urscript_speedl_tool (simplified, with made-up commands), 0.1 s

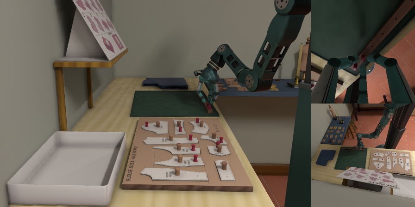R 259 398 1515, 0 100 0, 99 0 14, 26, tips 0 -21 152, 18 11 152, -19 11 153. Base. Camera 455, 0 27 96, 100 0 0

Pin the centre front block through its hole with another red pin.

speedl(in_tool([0.003, 0.004, 0.062, 0.00, 0.00, 0.00]), a=5)
rq_move(219)
set_thumb([0.000, 0.041, 0.000])
set_index([-0.044, -0.024, 0.000])
set_middle([0.051, -0.030, -0.010])
set_base([0.000, 0.000, 0.00])
